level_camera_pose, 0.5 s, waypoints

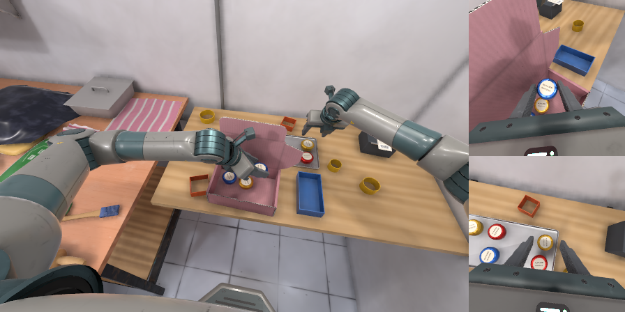R 330 600 603, 6 89 44, 99 0 -13, 70. L 85 567 403, 55 77 31, 49 0 -87, 55. Base. Head 10 51. Camera 705, 0 78 62, 100 0 0
R582650401506589544599500487070 L521642351555577531549500413055 B500500500 E500500

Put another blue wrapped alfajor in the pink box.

R582650401506589545599500487070 L528646352553578534553500415053
